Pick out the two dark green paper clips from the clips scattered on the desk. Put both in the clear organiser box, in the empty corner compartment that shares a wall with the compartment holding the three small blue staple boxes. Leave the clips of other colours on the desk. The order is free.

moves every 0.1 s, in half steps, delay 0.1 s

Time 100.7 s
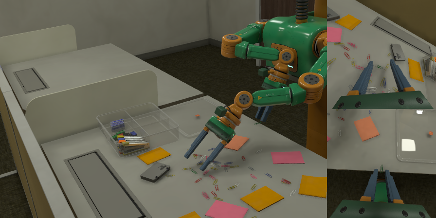C524 R571667582457588478455500589020e553605618 L508660508431562463431459559050e600619537

R501510502
R501510502
R500510503
R500510503
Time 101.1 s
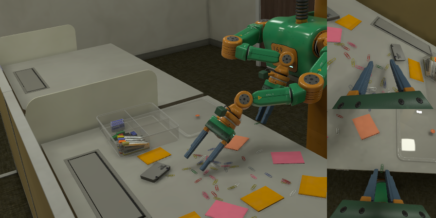C524 R572669582457588479455500589020e553607618 L508660508431562463431459559050e600619537

R501510502
R501500502
hold
hold
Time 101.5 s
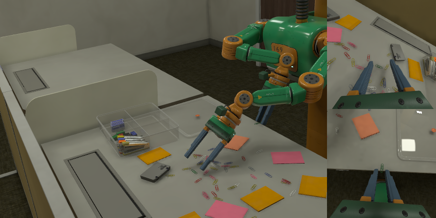C524 R572669582457587478455500589020e553607617 L508660508431562462431459559050e600620537

hold
hold
hold
R501500504500500500486
hold
